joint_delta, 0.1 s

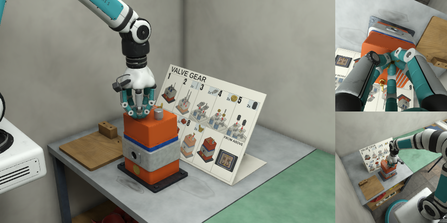R joints 2 14 118 0 47 -56, 510 -11 229, 0 0 -100, 58 82 0, 9, tips 0 -8 146, 11 -5 146, 10 12 146, -8 13 147, -10 -3 148. Torso joints 744. Base. Camera -161 -920 755, 59 69 -42, 75 -66 -1

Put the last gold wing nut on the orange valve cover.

R501500500500500500499t500499500i501500501m500500500r500501500l499500500 B500500500
